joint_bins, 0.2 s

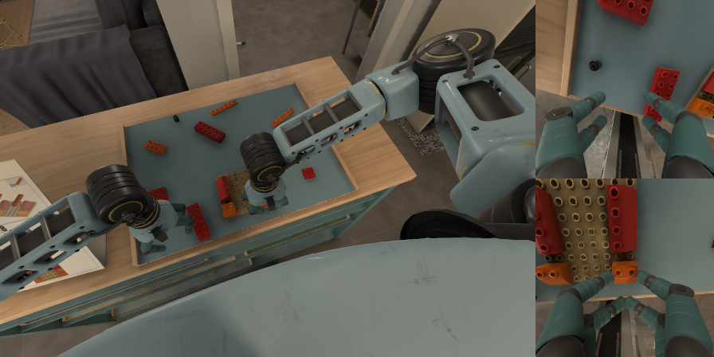R joints 80 35 -112 121 -112 72 5, 322 -89 871, -1 -2 -100, -4 -100 2, 25, tips 18 -20 130, 19 21 131, -19 6 125, -19 -4 125. L joints 38 49 -67 130 -126 96 0, 318 143 897, 0 0 -100, 31 -95 0, 49, tips 18 33 131, 19 -33 131, -19 -33 131, -19 33 131. Torso joints 765. Base. Head -19 63. Camera 113 -21 1445, 43 -15 -89, -33 -95 0

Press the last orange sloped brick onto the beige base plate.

128 129 127 129 127 128 129 22 128 128 128 128 128 128 128 128 128 128 128 128 128 128 128 128 128 128 128 113 128 128 128 128 128 128 128 128 128 128 128 128 128 128 128 128 128 128
